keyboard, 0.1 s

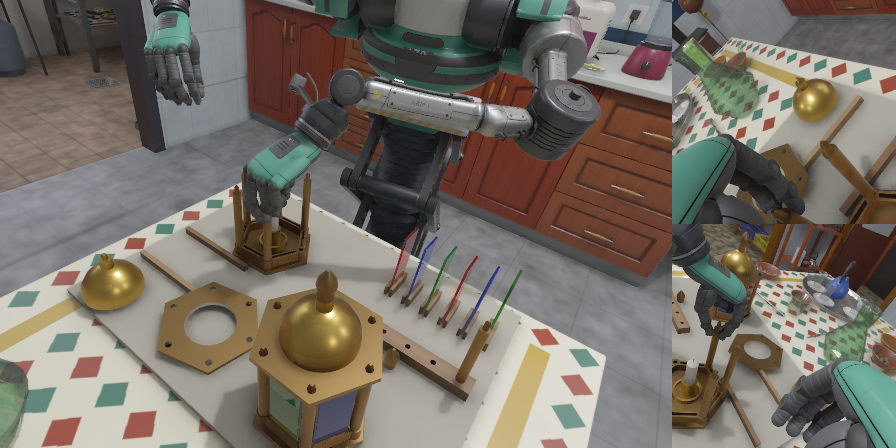R -226 270 721, 25 96 -9, 3 -10 -99, 30, tips 15 24 124, 21 69 126, 4 69 125, -12 70 122, -28 72 109. L -71 375 522, -5 100 -1, 83 4 56, 4, tips 15 -35 124, 24 -55 125, 6 -53 125, -10 -43 56, -22 -41 51. Base. Camera 515, 6 60 80, 99 -10 0

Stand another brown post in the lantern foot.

R> x1 L> x4 thumb -1 3 1 index 1 -2 1 middle 0 -1 1
